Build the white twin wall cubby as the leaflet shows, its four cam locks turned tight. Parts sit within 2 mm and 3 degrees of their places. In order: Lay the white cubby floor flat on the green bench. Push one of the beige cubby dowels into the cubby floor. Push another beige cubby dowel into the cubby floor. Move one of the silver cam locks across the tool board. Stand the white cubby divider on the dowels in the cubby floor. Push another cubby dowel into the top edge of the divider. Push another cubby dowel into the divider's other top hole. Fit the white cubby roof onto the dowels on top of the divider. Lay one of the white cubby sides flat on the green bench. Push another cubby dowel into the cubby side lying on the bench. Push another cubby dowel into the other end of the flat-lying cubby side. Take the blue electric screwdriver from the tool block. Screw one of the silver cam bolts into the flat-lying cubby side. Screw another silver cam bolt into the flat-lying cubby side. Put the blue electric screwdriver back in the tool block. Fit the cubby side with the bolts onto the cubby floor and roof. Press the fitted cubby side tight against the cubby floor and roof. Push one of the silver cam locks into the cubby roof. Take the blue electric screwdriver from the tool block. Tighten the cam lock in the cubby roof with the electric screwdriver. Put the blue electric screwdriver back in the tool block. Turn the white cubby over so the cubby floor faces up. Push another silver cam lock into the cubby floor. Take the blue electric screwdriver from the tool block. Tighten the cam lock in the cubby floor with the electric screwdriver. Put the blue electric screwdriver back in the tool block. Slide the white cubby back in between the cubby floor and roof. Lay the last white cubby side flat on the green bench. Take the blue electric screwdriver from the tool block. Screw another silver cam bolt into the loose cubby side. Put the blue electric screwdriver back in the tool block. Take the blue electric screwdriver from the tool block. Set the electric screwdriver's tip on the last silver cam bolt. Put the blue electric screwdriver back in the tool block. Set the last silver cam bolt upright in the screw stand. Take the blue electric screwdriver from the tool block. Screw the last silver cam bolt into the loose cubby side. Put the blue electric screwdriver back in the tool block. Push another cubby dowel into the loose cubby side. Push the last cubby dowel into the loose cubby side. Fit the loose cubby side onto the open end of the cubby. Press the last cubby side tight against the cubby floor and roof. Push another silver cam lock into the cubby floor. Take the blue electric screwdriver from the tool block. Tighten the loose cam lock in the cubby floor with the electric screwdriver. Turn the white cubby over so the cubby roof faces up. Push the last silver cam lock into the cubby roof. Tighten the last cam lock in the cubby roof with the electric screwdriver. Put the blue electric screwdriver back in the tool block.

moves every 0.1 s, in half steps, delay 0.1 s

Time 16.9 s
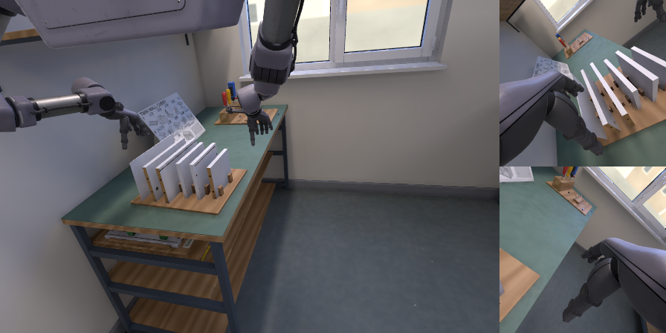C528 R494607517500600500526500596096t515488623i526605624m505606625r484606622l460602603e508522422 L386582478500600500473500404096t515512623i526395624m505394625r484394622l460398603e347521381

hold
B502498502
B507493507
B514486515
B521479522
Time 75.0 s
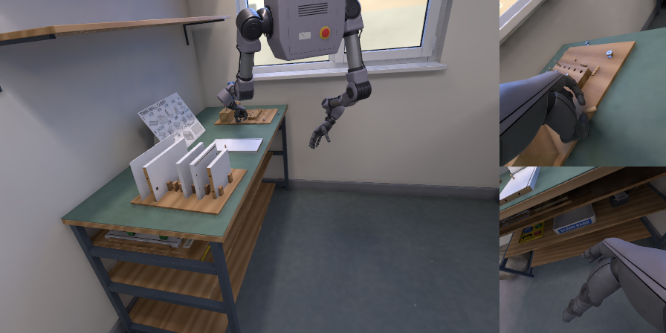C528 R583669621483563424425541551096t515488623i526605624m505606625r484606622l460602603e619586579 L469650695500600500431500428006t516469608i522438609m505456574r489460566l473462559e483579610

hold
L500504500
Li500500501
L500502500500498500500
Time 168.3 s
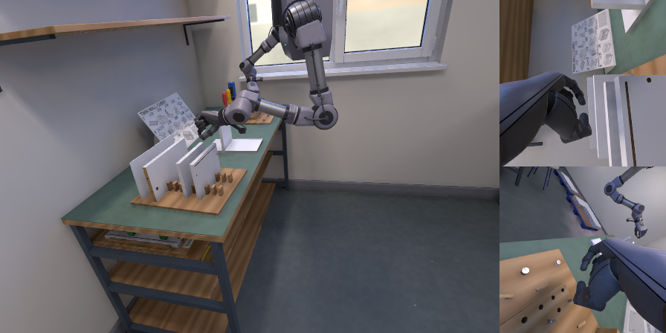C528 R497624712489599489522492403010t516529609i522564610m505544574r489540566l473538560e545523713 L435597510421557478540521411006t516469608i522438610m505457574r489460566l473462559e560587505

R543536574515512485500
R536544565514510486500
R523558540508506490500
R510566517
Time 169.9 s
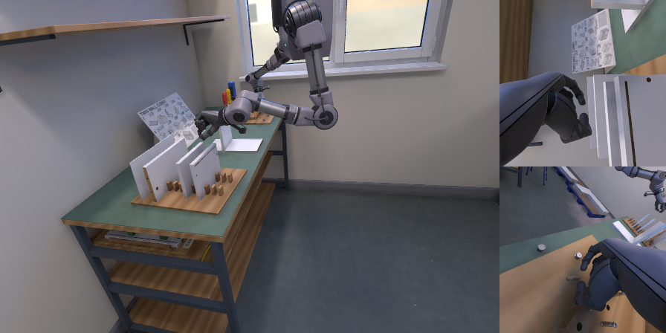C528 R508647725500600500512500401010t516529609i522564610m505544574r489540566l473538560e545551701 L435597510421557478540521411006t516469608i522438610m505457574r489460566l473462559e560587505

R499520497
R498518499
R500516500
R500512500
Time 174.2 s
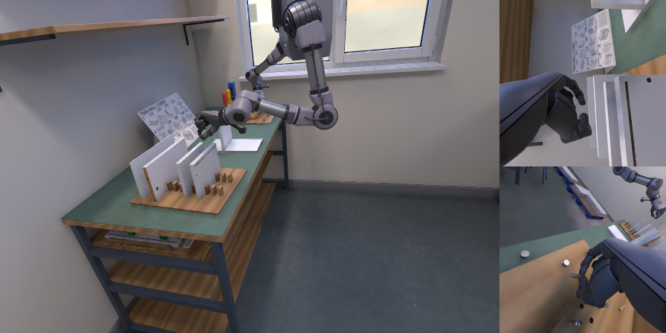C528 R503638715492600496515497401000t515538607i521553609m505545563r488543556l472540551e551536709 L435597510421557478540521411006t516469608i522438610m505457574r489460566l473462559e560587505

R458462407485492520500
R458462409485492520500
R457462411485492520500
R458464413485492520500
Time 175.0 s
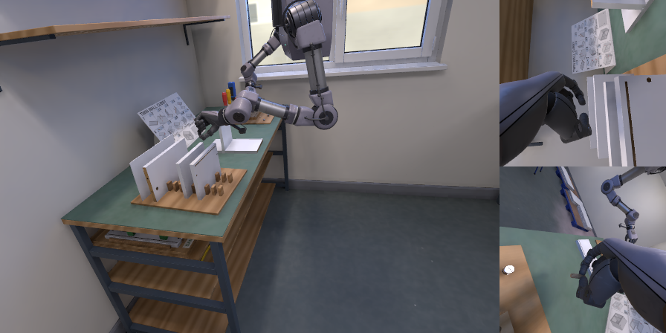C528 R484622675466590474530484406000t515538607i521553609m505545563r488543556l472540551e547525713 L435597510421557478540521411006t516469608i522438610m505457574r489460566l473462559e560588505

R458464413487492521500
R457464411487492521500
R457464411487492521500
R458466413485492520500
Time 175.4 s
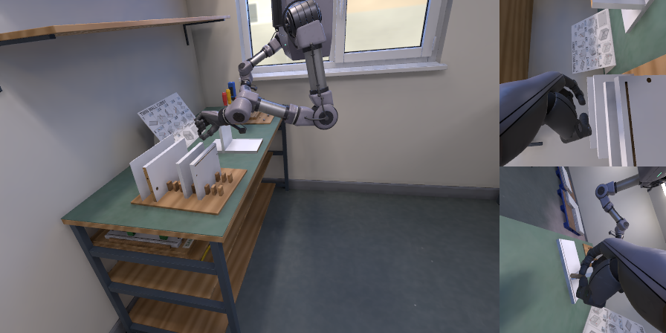C528 R475614656456582464538480410000t515538607i521553609m505545563r488543556l472540551e550534710 L435597510421557478540521411006t516469608i522438610m505457574r489460566l473462559e560588505

R456464413485492520500
R455464410487492521500
R457466411487492521500
R458466413487492521500
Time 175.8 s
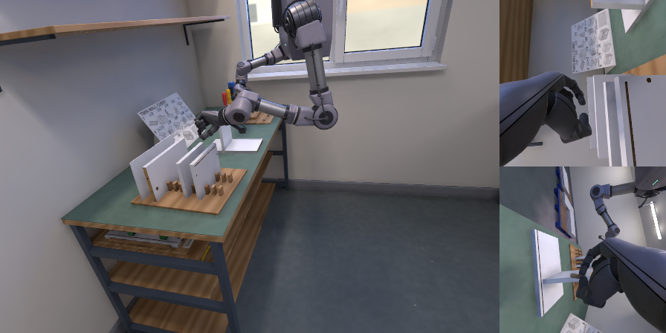C528 R465606636447570453547478414000t515538607i521553609m505545563r488543556l472540551e551554698 L435597510421557478540521411006t516469608i522438610m505457574r489460566l473462559e560588505

R458466413487494521500
R456466413485494520500
R456466413485492520500
R459472420488492519500
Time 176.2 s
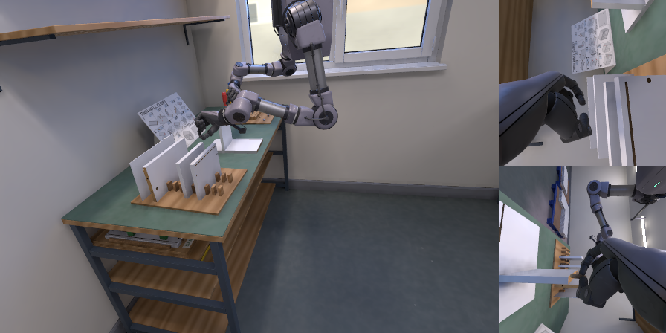C528 R456598617440556443554477419000t515538607i521553609m505545563r488543556l472540551e547574679 L435597510421557478540521411006t516469608i522438610m505457574r489460566l473462559e560588505

R474494448493496512500
R487516473496498505500
R496520490499498502500t503507498l500501500
R497512497
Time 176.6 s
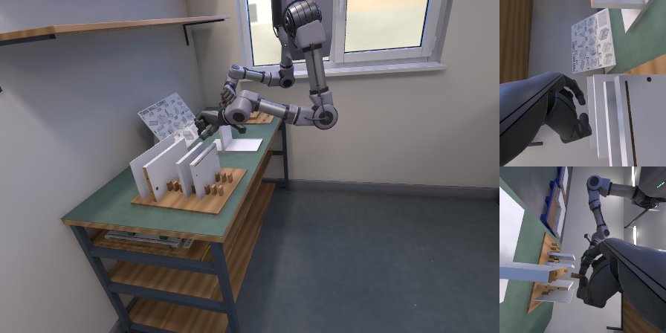C528 R451597607438549439559477422000t515538607i521553609m505545563r488543556l472540551e543581666 L435597510421557478540521411006t516469608i522438610m505457574r489460566l473462559e560588505

R500506500
hold
hold
hold
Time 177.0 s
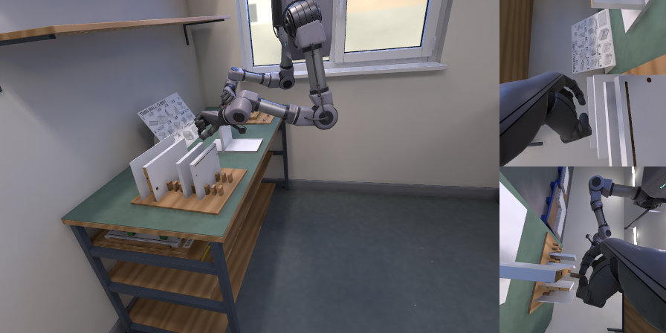C528 R451598607438549439559477423000t515538608i521553609m505545563r488543556l472540551e544582666 L435597510421557478540521411006t516469608i522438610m505457574r489460566l473462559e560587505

hold
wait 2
R498510499
R497520497497502501500
R497518497
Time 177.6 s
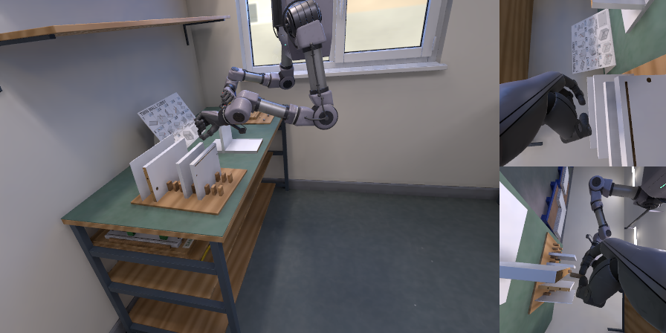C528 R451600607438549439559477423000t515538608i521553609m505545563r488543556l472540551e544582665 L435597510421557478540521411006t516469608i522438610m505457574r489460566l473462559e560587505

R500510500500500500500
R499506502
R500506500
R500506500
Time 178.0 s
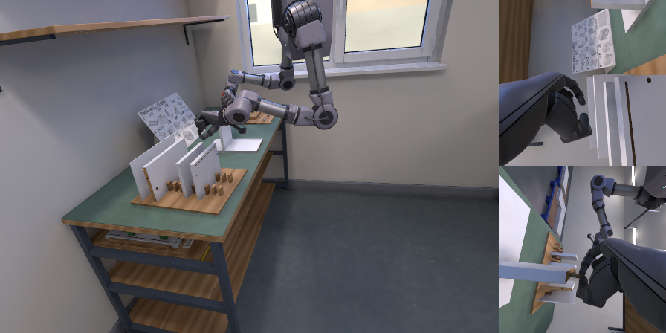C528 R450602606438548438559477422000t515538608i521553609m505545563r488543556l472540551e544583664 L435597510421557478540521411006t516469608i522438610m505457574r489460566l473462559e560587505

R501504503
R502504505
R503506503
hold
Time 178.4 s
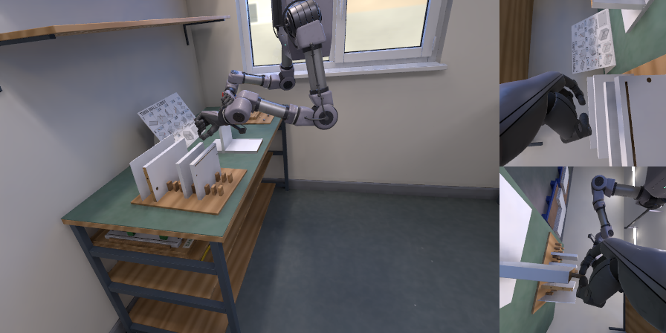C528 R451603607438548439559477422000t515538608i521553609m505545563r488543556l472540551e544582664 L435597510421557478540521411006t516469608i522438610m505457574r489460566l473462559e560587505

hold
hold
R500500500
hold
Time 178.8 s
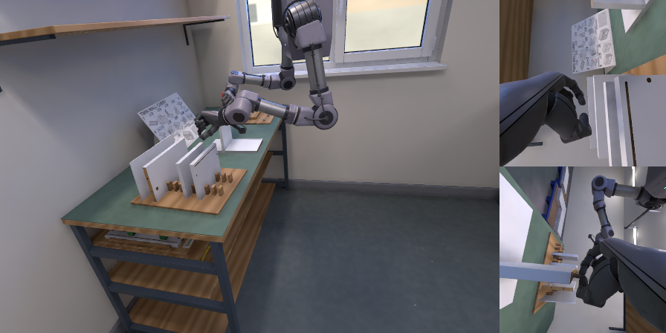C528 R451603607438548438559477422000t515538608i521553609m505545563r488543556l472540551e544582664 L435597510421557478540521411006t516469608i522438610m505457574r489460566l473462559e560587505

hold
R503500503493500506500t503505498
R504502506488500514500t503503499i500494496
R505504509484500517500t502503499i499495496
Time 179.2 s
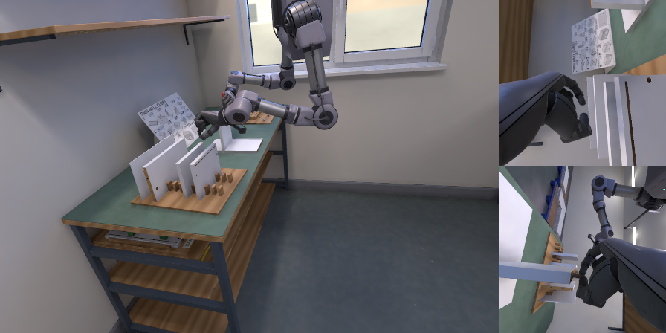C528 R451603607436544437559476423000t515538608i521553609m505545563r488543556l472540551e545581666 L435597510421557478540521411006t516469608i522438610m505457574r489460566l473462559e560587505

R504502506485500515500t502502499i500496497m500500501r500500501
R504502506485500515500t501502499l500499501
R504502506485500515500i500497498m500500502r500499502
Rm500499503r500499502l500499502
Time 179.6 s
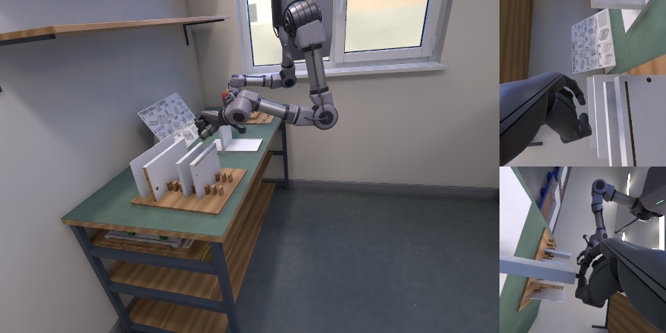C528 R452603609432529433562475426000t516537608i521553609m505545564r488543556l472540552e547580669 L435597510421557478540521411006t516469608i522438610m505457574r489460566l473462559e560587505

Rr500499503l500499502
Rm500499502
Ri500497499m500500502
Rt500501500i500498499m500500501l500500501
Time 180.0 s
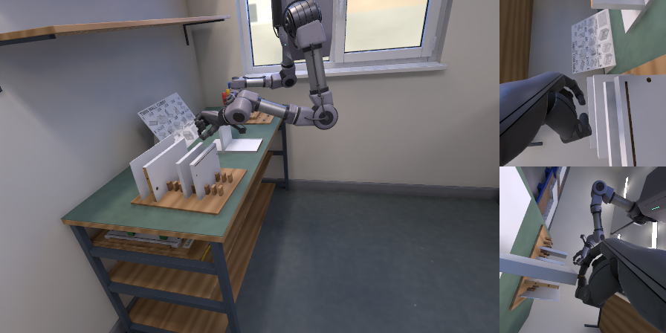C528 R452603609431526432563475426000t516537608i521554609m505544567r488542560l473539554e547580669 L435597510421557478540521411006t516469608i522438610m505457574r489460566l473462559e560587505

Ri500499500l500501500
Rt500499500i500501500m500500499r500500499l500500499
Rl500500499
Rt500499500i500501500
Rt500498500i500502500
Rt500496500i500504500
Rt500495500i501507500m500500502r500499502l500499502
Rt500497500m500500505r500499505l500499504
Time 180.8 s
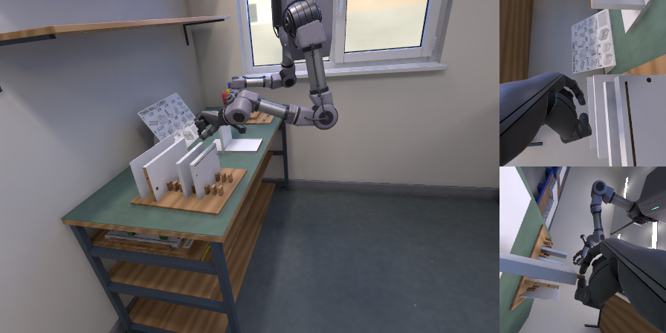C528 R452603609431526432563475426004t516532608i522558609m505544567r488541559l473539554e547580669 L435597510421557478540521411006t516469608i522438610m505457574r489460566l473462559e560587505

Rm500500506r500499505l500499505
Ri500501500m500500505r500499505
Rl500500502
Rr500500502l500500501
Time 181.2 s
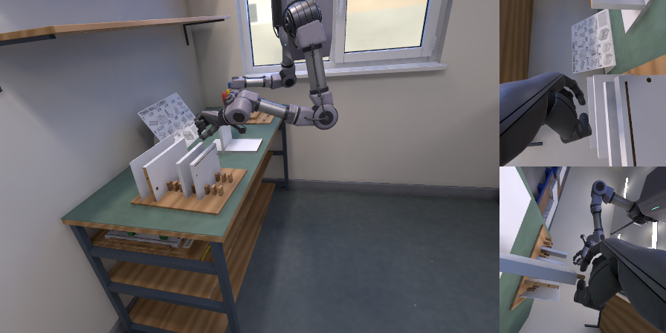C528 R452603609431526432563475426007t516531608i522562610m505543573r489540565l473538559e547580669 L435597510421557478540521411006t516469608i522438610m505457574r489460566l473462559e560587505

Rm500500501
hold
Rl500500501
hold
R500496500
R500482500
R500468500
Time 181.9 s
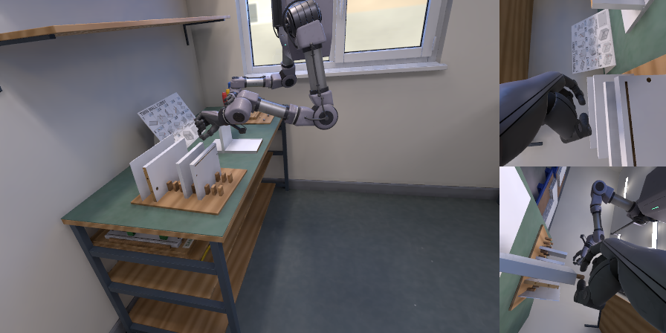C528 R452602609431526432563475427007t516531608i522562610m505543574r489540566l473538560e547580670 L435597510421557478540521411006t516469608i522438610m505457574r489460566l473462559e560587505

R497470503508500492500
R491482505515500485500
R489490506519500480500
R486494507523500477500
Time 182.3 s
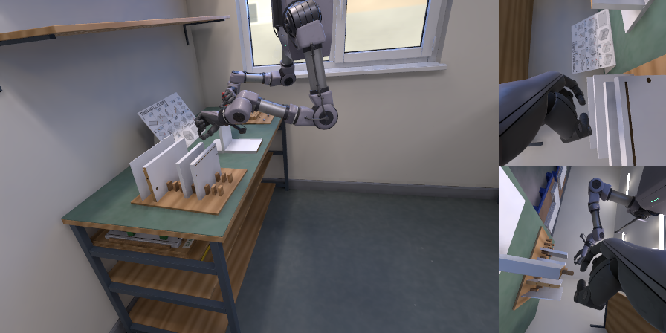C528 R451597610434538435561476424007t516531608i522562610m505543574r489540566l473538560e545578672 L435597510421557478540521411006t516469608i522438610m505457574r489460566l473462559e560587505

R486496507523500475500
R487498505522500479500
R492508503514500486500
R497516501
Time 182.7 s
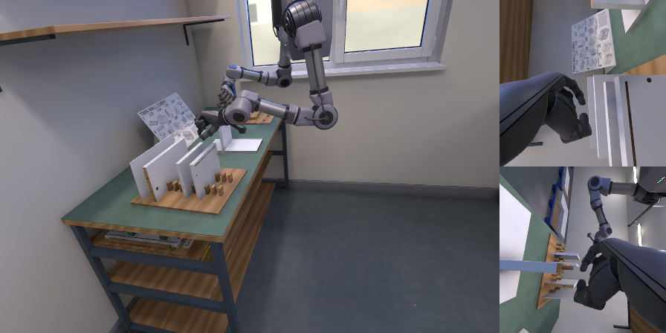C528 R448598611441557442557479421007t516531608i522562610m505543574r489540566l473538560e540580669 L435597510421557478540521411006t516469608i522438610m505457574r489460566l473462559e560587505

R502518501
R503516499
R503516499
R502516501
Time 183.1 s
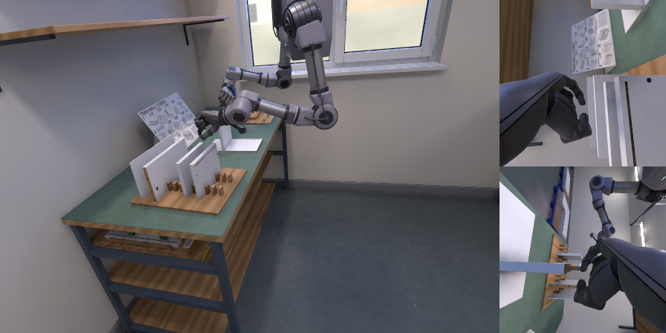C528 R449601611442557442557478421006t516531608i522561609m505543574r489540566l473538560e540581667 L435597510421557478540521411006t516469608i522438610m505457574r489460566l473462559e560587505

R502520501
R504522502
R504524502i500501502
R506526502
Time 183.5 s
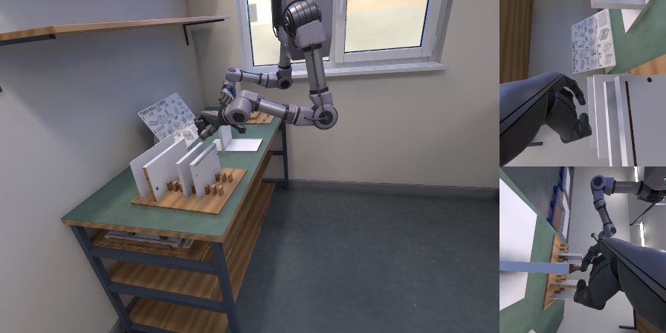C528 R449604611442557442557478421006t516531608i522561608m505543574r489540566l473538560e540581666 L435597510421557478540521411006t516469608i522438610m505457574r489460566l473462559e560587505

R506526502
R506528502i500501503
hold
R507528503
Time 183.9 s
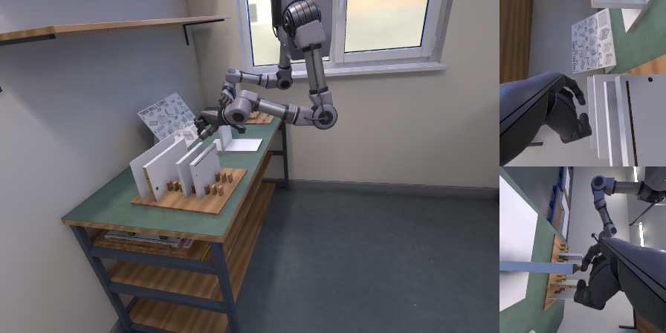C528 R448604611442556441557477421006t516531608i522562607m505543574r489540566l473538560e541582666 L434597510421557478540521411006t516469608i522438610m505457574r489460566l473462559e560587505

Ri500501505
hold
Ri500502506
R507526503
R506516502
R503504503i500503506
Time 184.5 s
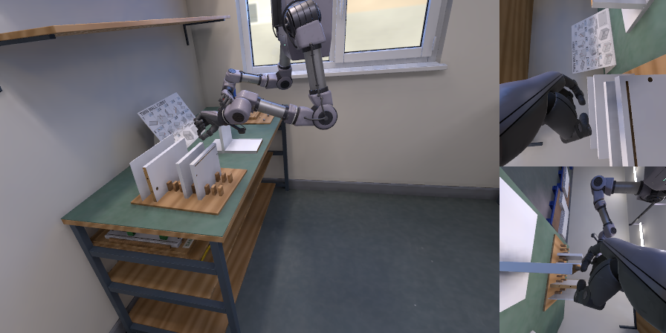C528 R449604611442557442557477421006t516531608i522561609m505543574r489540566l473538560e541582666 L435597510421557478540521411006t516469608i522438610m505457574r489460566l473462559e560587505

R499490502
R498474499
R497460497i500500499
R498460499i500498496
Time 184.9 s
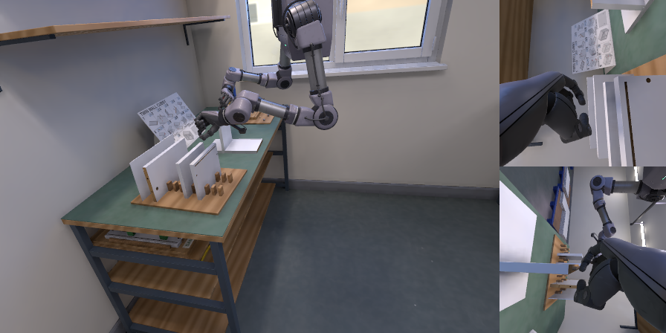C528 R449600611442557442557478421008t516531608i522564614m505543574r489540566l473538560e540581668 L435597510421557478540521411006t516469608i522438610m505457574r489460566l473462559e560588505

R500472500
R500482500
Ri500500499
hold
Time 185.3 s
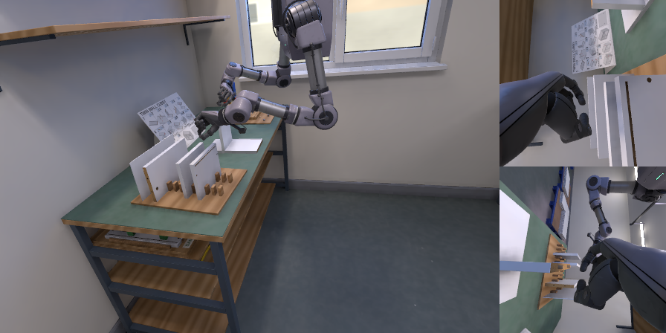C528 R448595611442557442557479421007t516531608i522562610m505543574r489540566l473538560e539579670 L435597510421557478540521411006t516469608i522438610m505457574r489460566l473462559e560588505

hold
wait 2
Rt499499501i500501502m500500501
Rt499492508i501510510m500501511r500499505l500499501
Rt499477515i502526516m500512532r500501524l501497514
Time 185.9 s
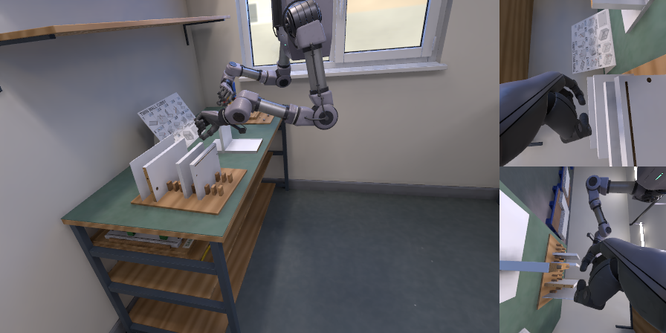C528 R448595611442557442557479421009t515530610i522565613m505543577r489540567l473538560e539579670 L435597510421557478540521411006t516469608i522438610m505457574r489460566l473462559e560587505

Rt500465514i503537512m500541547r499527550l499510538
Rt501469507i503531504m500554539r496554551l492543547
Rt501479501i502516500m500546519r495564530l487564529
Rt500490499i501506499m500529503r497537508l489551507
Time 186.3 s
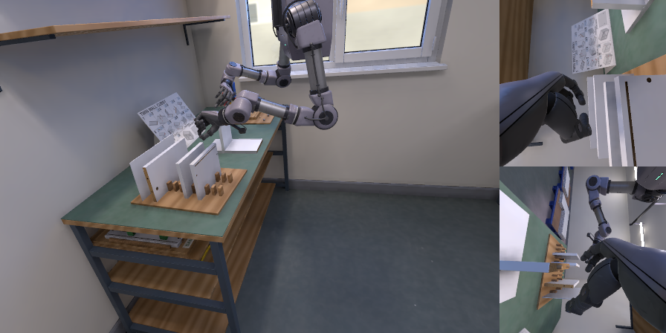C528 R449595611442557442557479421089t516494624i526603625m505593626r486586624l466574610e539579670 L435597510421557478540521411006t516469608i522438610m505457574r489460566l473462559e560587505

Rt500494499i500503500r498518498l495525495
Rr499508498l498508497
hold
R493498506501506492500t500504501i499494501m500496500r500497499l501494503
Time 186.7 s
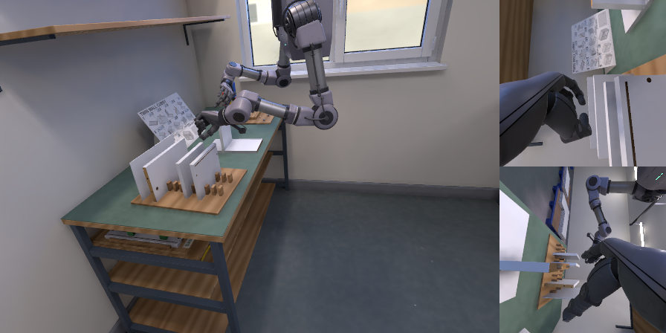C528 R449595611442557442557479421096t515488623i526604625m505606625r484606622l461600604e539579670 L435597510421557478540521411006t516469608i522438610m505457574r489460566l473462559e560587505

R478494517503516482500t500508501i499492500m500492500r501491500l502490504
R467492523504520474500t500511501i499490500m500489500r501489500l502490504
R463492526505522472500t499511500m500489500r501489500l502491502
R466494525505524472500t499511500i499494499m500489500r501489500l502491501
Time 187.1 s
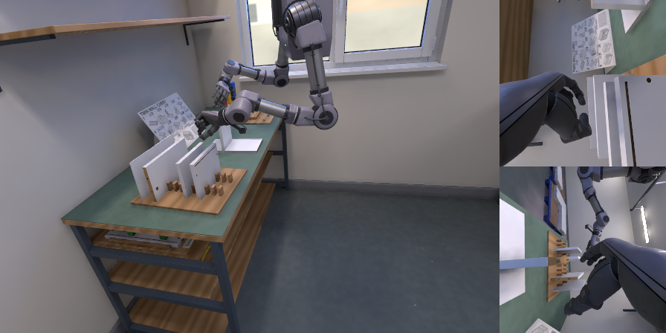C528 R443594616445568452542473414080t515499624i525593626m505595625r485594622l463588609e534579671 L435597510421557478540521411006t516469608i522438610m505457574r489460566l473462559e560587505

R465494527505524472500t500511500i499492500m500489500r501489500l502490500
R463494526506524470500t500511500i499490500m500489500r501489500l502491500
R463492526505524472500t500511500i499489500m500489500r501489500l502491500
R464492524505524472500t500511500i499489500m500489500r501489500l501495500
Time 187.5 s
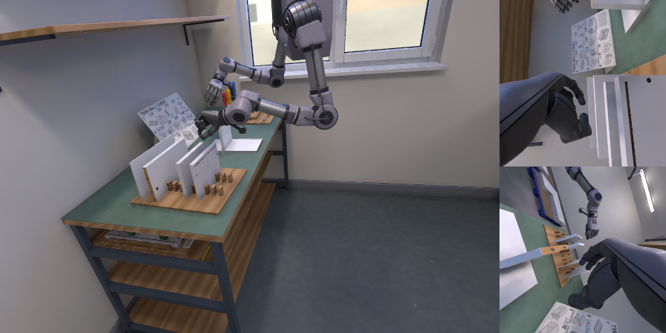C528 R435593622454581464520469407054t515512624i524582625m505581625r486580622l466576609e527578670 L435597510421557478540521411006t516469608i522438610m505457574r489460566l473462559e560587505

R463494526507524473500t500510500i499489500m500490500r500495500l501496500
R463494526507522473500t500503500i500495500m500495500r500495500
R463494526505522472500t500503500i500496500m500496500r500497500
R463494526505524472500i500498500m500499500r500497500
